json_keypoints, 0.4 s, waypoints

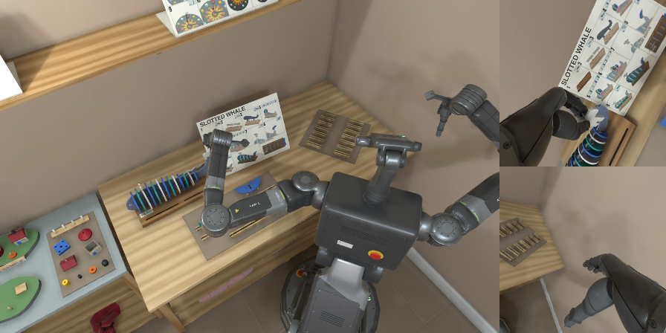R 406 -156 459, 0 0 -100, 100 0 0, 96, tips 15 -12 123, 21 106 124, 4 106 125, -13 107 122, -28 104 102. L 143 651 253, -14 27 -95, -87 -49 -1, 1, tips 15 -38 124, 23 -55 125, 6 -54 125, -10 -43 55, -22 -42 51. Base. Camera -656 100 1360, 56 27 -79, 38 -92 -4
{"right": {"points": [405.6, -156.2, 579.1, 347.8, -156.2, 459.0, 463.8, -156.4, 459.2], "thumb": [15.0, -12.1, 123.1], "index": [21.1, 105.7, 124.2], "middle": [4.0, 106.3, 125.3], "ring": [-12.5, 106.7, 121.6], "little": [-28.1, 104.4, 102.2]}, "left": {"points": [159.7, 618.0, 366.8, 133.9, 645.5, 252.4, 152.4, 655.9, 252.7], "thumb": [14.9, -38.4, 124.0], "index": [23.3, -55.3, 125.2], "middle": [6.2, -54.1, 125.4], "ring": [-10.1, -43.2, 55.5], "little": [-21.9, -41.8, 50.5]}, "base": [0.0, 0.0, 0.000]}

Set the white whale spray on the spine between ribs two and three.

{"right": {"points": [405.5, -156.3, 579.2, 347.7, -156.3, 459.1, 463.7, -156.5, 459.2], "thumb": [14.9, -12.0, 123.1]}, "left": {"points": [76.9, 708.7, 395.8, 48.2, 732.8, 281.4, 64.0, 745.1, 281.8], "thumb": [14.9, -51.4, 120.0], "index": [22.7, -49.0, 122.6], "middle": [5.6, -46.3, 121.5], "ring": [-10.2, -43.5, 55.3], "little": [-21.4, -41.8, 50.5]}}
